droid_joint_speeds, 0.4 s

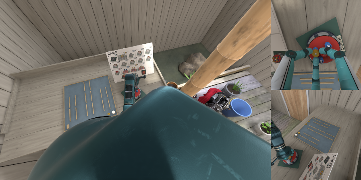R joints 54 18 78 -11 -57 -163, 346 -391 94, 0 -1 -100, -38 92 -1, 24, tips 0 -20 152, 17 10 152, -18 11 152. Torso joints 830. Base. Head -53 63. Camera 68 -50 885, 28 -36 -89, -79 -61 0

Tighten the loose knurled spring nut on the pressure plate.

[0.00, 0.00, 0.00, 0.00, 0.00, 0.00, 0.89, 0.000, 0.009, 0.002, -0.007, -0.006, 0.000, 0.008, -0.004, 0.000, 0.000, 0.000, 0.000, 0.000, 0.00, 0.00]
